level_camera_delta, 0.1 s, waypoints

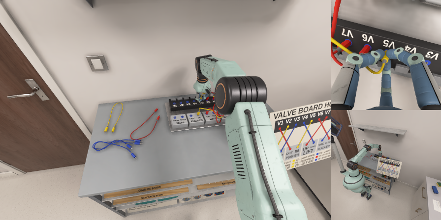R 220 597 649, 14 98 10, -98 13 17, 6, tips 0 -11 146, 10 4 145, -10 7 146. Base. Camera 1523, 0 74 68, 100 0 0

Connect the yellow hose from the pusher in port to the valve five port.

R500501500499500500494t500494497i503503498m498500496 B500500500
